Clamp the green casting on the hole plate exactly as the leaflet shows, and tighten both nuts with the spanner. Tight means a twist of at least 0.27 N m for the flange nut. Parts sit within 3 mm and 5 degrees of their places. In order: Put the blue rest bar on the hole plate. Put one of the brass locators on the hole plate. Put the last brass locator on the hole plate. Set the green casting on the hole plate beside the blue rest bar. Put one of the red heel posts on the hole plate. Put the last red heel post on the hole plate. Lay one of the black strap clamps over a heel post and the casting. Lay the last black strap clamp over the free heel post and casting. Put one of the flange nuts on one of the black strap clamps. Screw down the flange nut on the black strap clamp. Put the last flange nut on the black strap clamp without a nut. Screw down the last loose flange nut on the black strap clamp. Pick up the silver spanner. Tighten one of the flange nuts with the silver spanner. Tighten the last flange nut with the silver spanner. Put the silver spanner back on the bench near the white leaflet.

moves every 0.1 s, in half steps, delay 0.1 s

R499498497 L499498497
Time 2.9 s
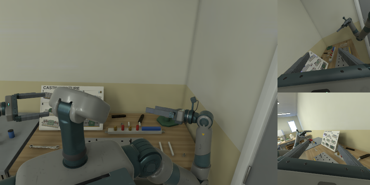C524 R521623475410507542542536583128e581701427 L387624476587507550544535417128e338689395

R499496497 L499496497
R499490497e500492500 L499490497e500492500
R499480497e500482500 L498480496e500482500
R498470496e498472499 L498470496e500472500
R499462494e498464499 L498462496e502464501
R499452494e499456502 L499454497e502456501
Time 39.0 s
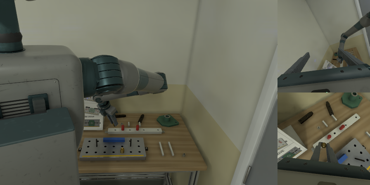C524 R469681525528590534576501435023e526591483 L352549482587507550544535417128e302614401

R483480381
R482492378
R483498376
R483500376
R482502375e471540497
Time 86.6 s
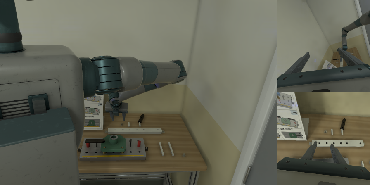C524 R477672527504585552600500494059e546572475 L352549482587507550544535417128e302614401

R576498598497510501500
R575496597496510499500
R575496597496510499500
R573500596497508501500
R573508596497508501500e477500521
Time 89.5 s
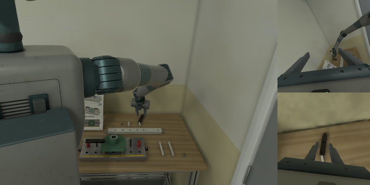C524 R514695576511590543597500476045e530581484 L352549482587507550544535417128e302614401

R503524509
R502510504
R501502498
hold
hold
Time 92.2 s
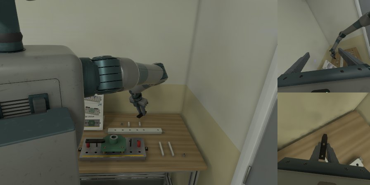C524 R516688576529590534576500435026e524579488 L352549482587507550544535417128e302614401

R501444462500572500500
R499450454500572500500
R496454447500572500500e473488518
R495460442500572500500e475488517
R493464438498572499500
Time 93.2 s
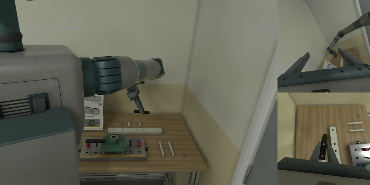C524 R514673554543590492481501402026e521574491 L352549482587507550544535417128e302614401

R487490429498572499500
R487492429498572499500e501504498
R486492431500570500500e509500497
R485492432500570500500
R483494431500570500500
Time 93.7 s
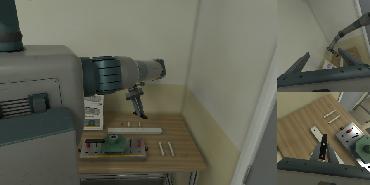C524 R511672539533590470432501427026e523575490 L352549482587507550544535417128e302614401

R485496432499572502500
R482496433499572502500
R484496434499572502500
R483496436500570500500
R481496437500570500500
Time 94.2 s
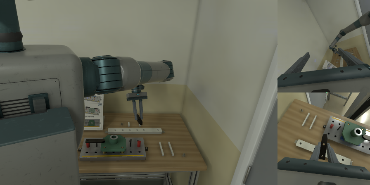C524 R507672523509590457402501480026e535575482 L352549482587507550544535417128e302614401

R481496437500572500500e553488463
R482496440499572502500e555482460
R482496440499572502500
R482496440499570502500
R483496443502570501500
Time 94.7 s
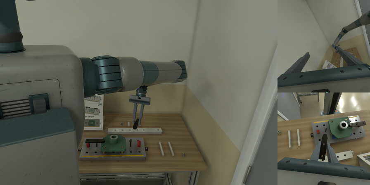C524 R503672511488590458405501530026e546571474 L352549482587507550544535417128e302614401

R483494443502572501500
R484494444502572501500
R484494444499572502500
R485496447499570502500
R485498447501570503500
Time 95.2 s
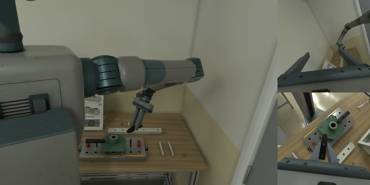C524 R500672499467590471435501576026e560565460 L352549482587507550544535417128e302614401

R486504448502570501500
R488508449502570501500
R492518461499562502500
R493526474499550502500
R497528486499532502500
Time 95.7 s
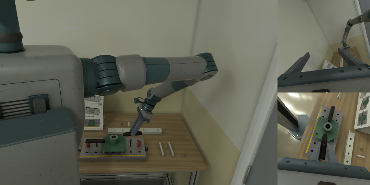C524 R497675489457590492482500598026e568557448 L352549481587507550544535417128e302614401

R499524494
hold
R499504497
hold
hold
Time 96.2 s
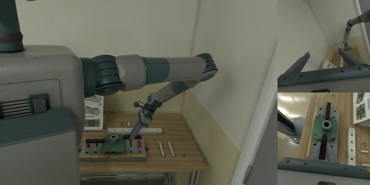C524 R497679489456590496492500600026e568557448 L352549482587507550544535417128e302614401

hold
hold
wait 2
R498498499
R500502500
R500508500503498499500
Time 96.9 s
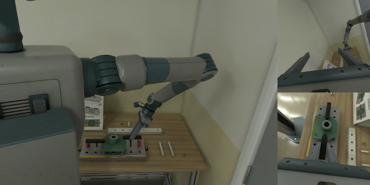C524 R497680489456590496492500600026e568558449 L352549482587507550544535417128e302614401

R499512497
R499514497
R499514497500500500500
R499516497
R499514497
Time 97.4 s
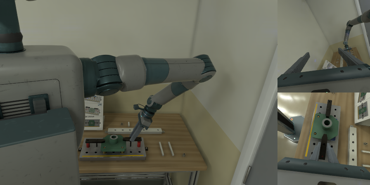C524 R497683489456590496491500600026e567559450 L352549482587507550544535417128e302614401

R499512497
R499510497
hold
hold
hold
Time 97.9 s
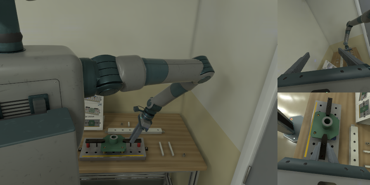C524 R497686489456590497491500600026e566561451 L352549482587507550544535417128e302614401

hold
R499502497500500500514
R499502497500500500510
hold
hold
hold
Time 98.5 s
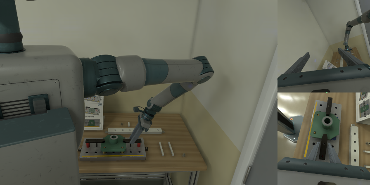C524 R497687489456590496491500600036e566561452 L352549482587507550544535417128e302614401

hold
R499482497
R502468497501498498500
R519452493501490496500
R540448490502478494500
R576460486502458489500
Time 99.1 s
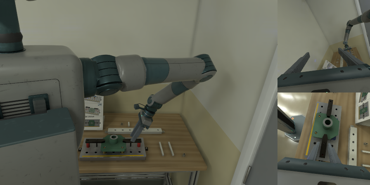C524 R499681489458591495488500599036e567559450 L352549482587507550544535417128e302614401

R605480479504442486503
R627496478507430483500
R633500480508428481494e510490481 Le501498503
R635500481510428481500
R632498482514428483500
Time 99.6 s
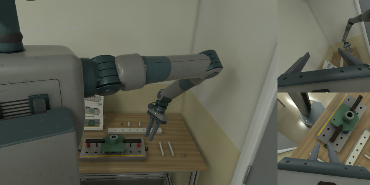C524 R524678485474595483444499583032e571553444 L352549482587507550544535417128e302614401

R635500481515426484500
R634500483516426487500
R633500485518426488500
R630502488518428491503
R625512489519428493500
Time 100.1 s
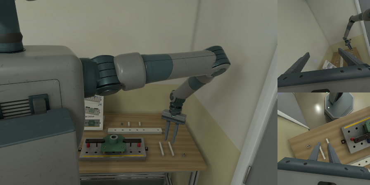C524 R555678481494599486408499538032e573548437 L352549482587507550544535417128e302614401

R615526490519432496496
R587540492517440497500
R557548497514452497500
R527544499511466498500
R511530498508478498500
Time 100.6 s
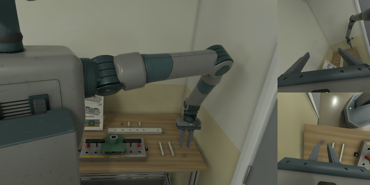C524 R575686480500600497400500492031e574546434 L352549482587507550544535417128e302614401

R504514498
hold
hold
hold
hold
hold
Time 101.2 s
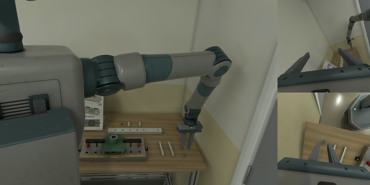C524 R576689480501600500401501486031e574548436 L352549482587507550544535417128e302614401

hold
R497498498
hold
hold
R499498497
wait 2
R500508500
R500518500499498502500
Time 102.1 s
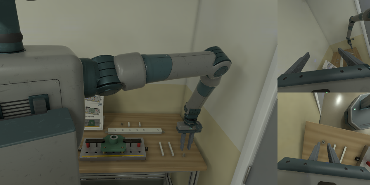C524 R576690480501600500401501486031e574548436 L352549482587507550544535417128e302614401

R500532500
R502540501
R499542502
R501534498
R500524500
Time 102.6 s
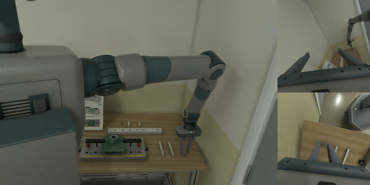C524 R576698480499600499401499485031e572554441 L352549482587507550544535417128e302614401

R499516497
R499508497
R499502497
hold
hold
R498498499500500500497
